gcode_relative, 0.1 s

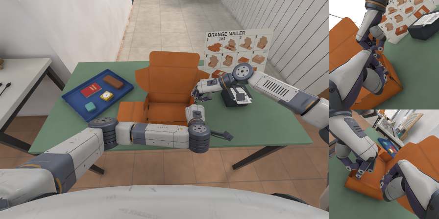R 531 -155 901, 3 24 -97, 9 97 24, 0, tips 25 48 83, 17 50 125, 6 44 76, -10 40 71, -22 38 64. L 460 -146 869, 38 -6 -92, -91 11 -39, 0, tips 21 -44 80, 17 -49 125, 6 -44 75, -10 -41 66, -22 -39 60. Base. Head 0 55. Camera 120 1 1404, 58 0 -81, 0 -100 0

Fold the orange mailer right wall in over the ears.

T1 M100 (thumb) -0.5 -1.3 0.0
T1 M100 (ring) -0.1 0.2 -1.7
T1 M100 (little) 0.2 -0.6 -1.1
